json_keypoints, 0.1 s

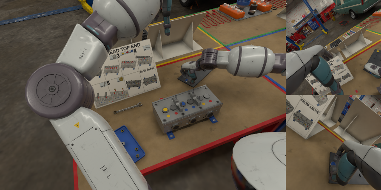R 830 -205 22, 0 -1 -100, 99 11 0, 7, tips 24 37 134, 26 76 136, 9 55 84. L 805 -16 437, 0 0 -100, -100 0 0, 119, tips 22 14 152, 30 -130 154, 6 -130 154. Base. Camera 169 248 752, 66 -16 -73, -32 -94 -9
{"right": {"points": [830.6, -204.5, 142.0, 816.8, -207.0, 22.0, 844.0, -204.0, 22.0], "thumb": [24.0, 37.4, 133.5], "index": [26.4, 75.7, 135.6], "middle": [8.8, 54.6, 84.5]}, "left": {"points": [804.8, -16.1, 557.2, 735.2, -16.2, 437.2, 874.2, -16.2, 437.2], "thumb": [21.5, 13.6, 151.9], "index": [29.9, -129.6, 153.6], "middle": [5.8, -130.2, 154.5]}, "base": [0.0, 0.0, 0.000]}

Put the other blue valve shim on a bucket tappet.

{"right": {"points": [820.9, -199.1, 143.0, 808.7, -201.3, 23.1, 832.0, -198.7, 22.9], "thumb": [24.2, 40.4, 132.4], "index": [26.5, 73.5, 134.5], "middle": [8.8, 54.6, 84.6]}, "left": {"points": [804.5, -16.3, 557.4, 734.9, -16.3, 437.5, 873.9, -16.3, 437.4]}, "base": [0.0, -0.2, 0.000]}
